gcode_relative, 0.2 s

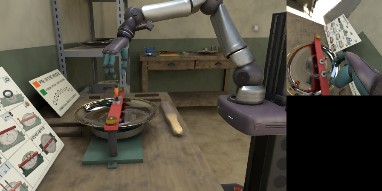R 588 42 1012, 0 0 -100, 67 75 0, 40, tips 15 19 124, 24 74 125, 6 74 125, -10 40 64, -21 39 58. Base. Camera 530 814 1147, -5 -96 -28, -100 5 -1

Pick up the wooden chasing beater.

G91 G1 X0.0 Y-0.3 Z0.4 A0.0 B0.0 C0.0 S40.5
M100 (ring) 0.0 -0.1 1.7
M100 (little) -0.4 -0.4 1.0
